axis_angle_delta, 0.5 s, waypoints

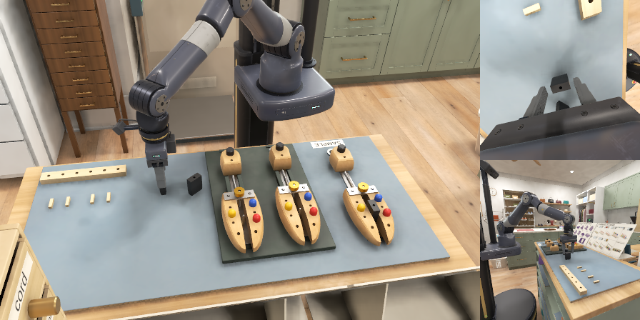R 423 -482 65, 0 0 -100, -99 17 0, 54. Base. Camera 1218 -551 766, -72 25 -64, 32 95 1

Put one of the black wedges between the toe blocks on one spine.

position: 0.0 0.0 -0.7; rotation: -0.84 0.55 -0.02 0.4; gripper: 3.0
